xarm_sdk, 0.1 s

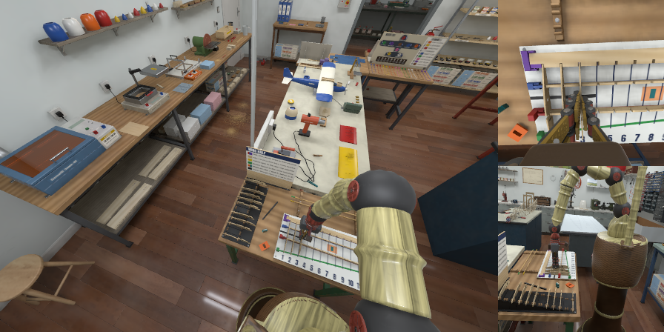R 447 164 55, -6 -2 -100, 27 -96 0, 2. Base. Camera 40 239 1040, 51 36 -78, 58 -82 0
arm.set_servo_cartesian([447.2, 164.1, 55.5, -179.9, 3.7, 15.9])
arm.set_gripper_position(15)
base.move(0.0, 0.0, 0.0)

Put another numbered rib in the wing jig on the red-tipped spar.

arm.set_servo_cartesian([445.8, 164.0, 49.7, -179.9, 2.1, 15.9])
arm.set_gripper_position(0)
base.move(-0.1, -0.1, 0.0)
